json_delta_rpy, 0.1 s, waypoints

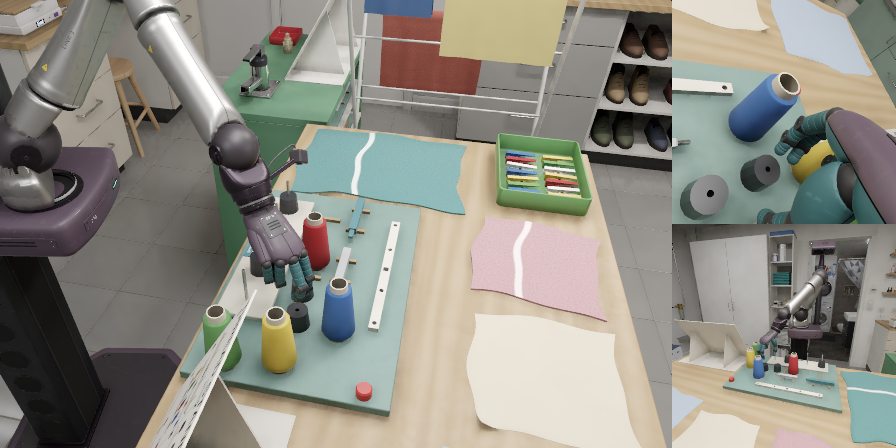R 539 -190 983, 0 1 -100, 61 -79 -1, 52, tips 15 13 124, 24 80 125, 6 80 125, -10 40 66, -21 39 60. Base. Camera 621 -857 1637, 0 78 -62, 100 1 1

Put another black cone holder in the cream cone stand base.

{"arm": {"position": {"x": 12.8, "y": -18.8, "z": -18.8}, "rotation": {"roll": -0.3, "pitch": 0.0, "yaw": -11.0}, "grip": 0.55, "thumb": {"thumb_x": 0.1, "thumb_y": -0.4, "thumb_z": 0.0}, "index": {"index_x": 0.0, "index_y": 0.6, "index_z": 0.0}, "middle": {"middle_x": -0.4, "middle_y": 0.8, "middle_z": 0.0}, "ring": {"ring_x": -0.1, "ring_y": 0.7, "ring_z": -0.9}, "little": {"little_x": 0.1, "little_y": -0.5, "little_z": -0.1}}, "base": {"forward": 0.0, "left": -0.1, "turn_left": 0.0}}
